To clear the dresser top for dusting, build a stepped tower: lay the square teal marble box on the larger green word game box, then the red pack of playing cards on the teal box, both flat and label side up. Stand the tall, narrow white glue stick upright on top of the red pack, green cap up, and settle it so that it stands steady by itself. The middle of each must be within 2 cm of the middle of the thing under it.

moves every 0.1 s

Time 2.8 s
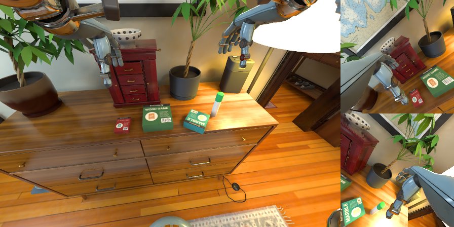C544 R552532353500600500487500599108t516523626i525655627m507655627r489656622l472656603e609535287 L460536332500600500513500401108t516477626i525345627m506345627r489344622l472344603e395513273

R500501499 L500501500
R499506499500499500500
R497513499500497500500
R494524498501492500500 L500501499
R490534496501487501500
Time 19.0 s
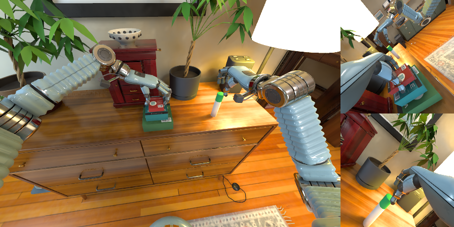C544 R560569362496594534488466593049t516556628i525622627m506622627r488623622l472626606e600591269 L484582353499600500401499489064t517450628i524370627m506369627r489369622l473372606e409549291

R500530499 L499510499
R500533499 L500507499
R500527499
R500518499
R500509500 L499502499
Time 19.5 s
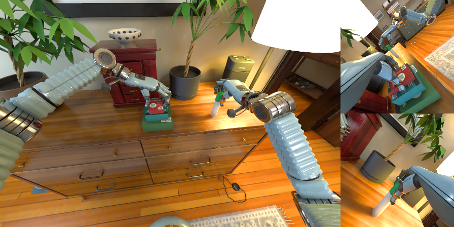C544 R560582362496594534488466593049t516556628i525622627m506622627r488623622l472626607e598598260 L484584353500600500401500489064t517450628i524370627m506369627r489369622l473372606e409551290

hold
hold
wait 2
Rt500505500i500495500m500495500r500495500l500496500 L500501500t499492500i500507500m500504500
Lt500497500i500502500m500501500r500501500
Ri500495500m500495500r500495500l500496500 Lt500501500i500499500m500499500r500499500l500499500
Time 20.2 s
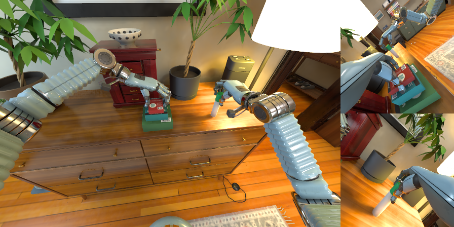C544 R560582362496594534488466593041t516560628i525618627m506618627r488619622l472622606e597598260 L484584353500600500401500489065t516450628i525369627m506369627r489369622l473371606e409551290

Rt500504499i500495500m500495500r500495500l500496500 Lt500503500i500497500m500497500r500497500l500496500
Ri500495500m500495500r500495500l500495500 Lt500505500i500495500m500495500r500495500l500494500
Rt500504499i500495500m500495500r500495500l500495500 L500499499t500511499i500491500m500491500r500491500l500488500
Rt500505499i500495500m500495500r500495500l500495500 L500493499t500509499i500494500m500495500r500494500
Rt501500500i501500500m500495500r500495500l500495500 L497486499t500505500i500498500l500494500
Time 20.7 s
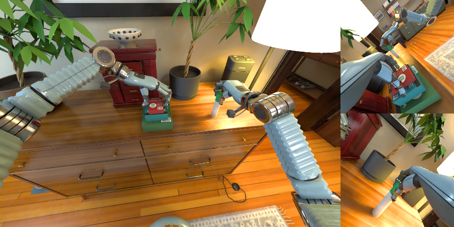C544 R560582362496594534488466593029t516565627i525612627m506611628r488611622l472615606e597598259 L483582353499600500401500489084t516461627i525360627m506360627r489360622l473358606e409550290

Rt500501500i500499500m500500499r500495500l500494500 L484480495t500501500
R500501499t500504500i500497500m500500499 L470477490
Rt500506499i499496499m500499499 L458484487e476488481
R500499500m500498500 L452493485e474491477
R499492500t500505499r500499500l500499500 L450497485e475494475
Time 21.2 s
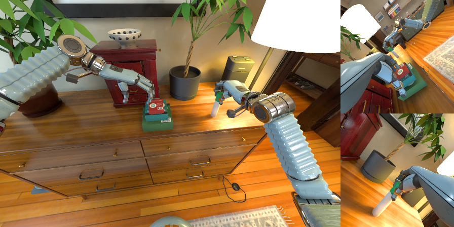C544 R560582362496594534488466593028t516567626i525612627m506611627r488607622l472610606e597598259 L464574347500600501401500489084t516461627i525361627m506361627r489360622l473357606e398545282

R496484499500498500500i500495500m500497500 L451499484
R485476498500495500500 L456499486
R472471496500491500500 L462499488
R461475495500488500500t500505500i499495499 L472500492
R455480494500486500500 L483500495
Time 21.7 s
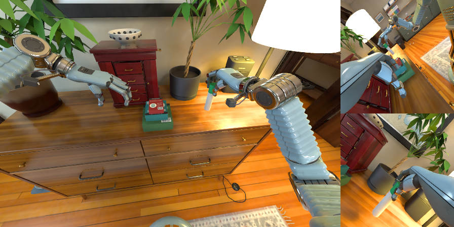C544 R545569360491594533474466590028t516567627i525611628m506611627r488606622l472609606e598592270 L444572341500600501401500489084t516461627i525361627m506361627r489360622l473357606e389545271

R452483494500484500500 L492501497
R452484494500483501500t501506499i499495499m500497499
R452485494500482501500t501507499i499494499m500496499
R452485494500482501500t501509498i499493499m500495499r500498500l500498500
R452484494500482501500e480488530
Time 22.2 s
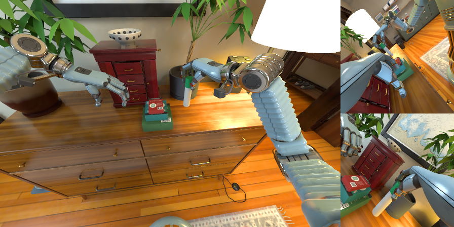C544 R518559357481594528446466577027t516567626i525611627m506611627r488605622l472608606e592585285 L442572340499600500401499489084t516461627i525361627m506361627r489360622l473357606e389544271

R451484494500483501500
R451484494501484501500
R452485494501485501500
R455488494500488501500
R461492495500491501500
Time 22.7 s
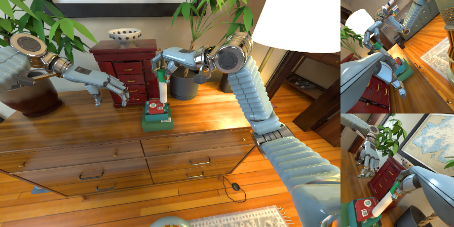C544 R492551353474594521427466560027t516567626i525611627m506611627r488604622l472607606e579578300 L442572340499600500401499489084t516461627i525361627m506361627r489360622l473357606e389544271

R472498496500494501500
R483502497500496501500
R492502499
hold
hold
hold
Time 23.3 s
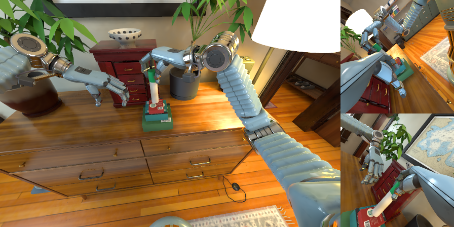C544 R485551352472594520425466556027t516567626i525611627m506611627r488604622l472607606e574577303 L442572340499600500401500489084t516461627i525361627m506361627r489360622l473357606e389544271

R501506500501500500500
R500511501
R500511501
R500508501
R500505500
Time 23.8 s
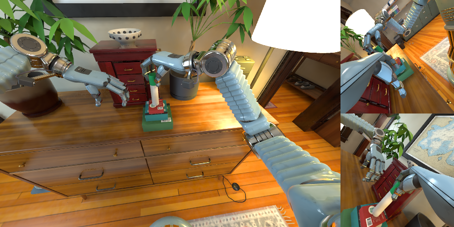C544 R485555353472594521425466556027t516567626i525611627m506611627r488604622l472607606e574580301 L442572340500600500401500489084t516461627i525361627m506361627r489360622l473357606e389544271

hold
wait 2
Rt500504500i500496500m500498500
Rt500499500i500499500m500499500
Rt500498500i500502500m500502500r500502500l500502500
Rt500496500i500504500m500504500r500505500l500505500
